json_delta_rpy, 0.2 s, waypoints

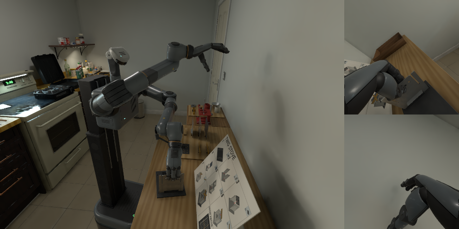R 634 26 607, 71 29 -64, 59 24 77, 96, tips 17 -13 122, 29 106 124, 6 107 125, -18 107 121. L 504 -319 114, -2 -2 -100, -29 96 -1, 0, tips 17 -41 122, 24 -56 125, 6 -54 124, -13 -52 121. Camera 667 -893 710, -25 87 -42, 96 28 2

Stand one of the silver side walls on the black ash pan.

{"right": {"position": {"x": 0.0, "y": 0.1, "z": -0.1}, "thumb": {"thumb_x": 0.0, "thumb_y": 0.2, "thumb_z": -0.2}, "index": {"index_x": -0.2, "index_y": 0.0, "index_z": 0.1}, "middle": {"middle_x": 0.0, "middle_y": 0.2, "middle_z": 0.0}, "ring": {"ring_x": 0.1, "ring_y": 0.3, "ring_z": -0.1}}, "left": {"position": {"x": 0.2, "y": -0.1, "z": 1.8}, "rotation": {"roll": 0.1, "pitch": 0.0, "yaw": 0.0}, "thumb": {"thumb_x": 0.0, "thumb_y": 0.4, "thumb_z": -0.3}, "index": {"index_x": 0.0, "index_y": -0.6, "index_z": -0.2}, "middle": {"middle_x": 0.0, "middle_y": -0.7, "middle_z": -0.1}, "ring": {"ring_x": 0.0, "ring_y": -2.0, "ring_z": 0.0}}}
